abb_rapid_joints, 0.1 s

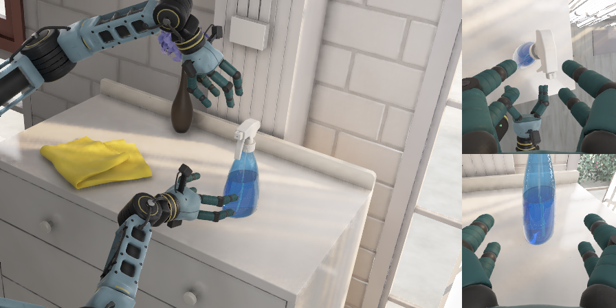R joints 62 8 -72 85 2 -42 149, 626 150 97, 81 55 -22, 56 -83 0, 97, tips 19 -56 131, 19 57 131, -19 57 131, -19 -57 131. L joints 120 28 -90 58 -90 89 -19, 648 213 309, 52 -1 -85, 56 -75 35, 48, tips 19 32 131, 19 -32 131, -19 -32 131, -19 32 131. Torso joints 701. Camera 307 -937 862, 27 82 -50, 96 -26 9
T_ROB_R: MoveAbsJ [62.2,7.7,-71.8,84.6,2.3,-42.1,149.3], vmax, fine, tool0;
T_ROB_R: g_MoveTo 97.0;
T_ROB_R: Set_thumb [19.0,-56.4,130.9];
T_ROB_R: Set_index [18.6,56.8,130.8];
T_ROB_R: Set_middle [-18.6,56.8,131.2];
T_ROB_R: Set_ring [-18.6,-56.7,131.5];
T_ROB_L: MoveAbsJ [120.4,28.3,-89.9,58.4,-90.3,88.8,-18.8], vmax, fine, tool0;
T_ROB_L: g_MoveTo 47.8;
T_ROB_L: Set_thumb [18.9,32.4,130.8];
T_ROB_L: Set_index [18.6,-31.6,131.4];
T_ROB_L: Set_middle [-18.6,-32.1,131.2];
T_ROB_L: Set_ring [-18.6,32.2,131.3];
Set_torso [700.7];

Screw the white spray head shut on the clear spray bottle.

Stop;
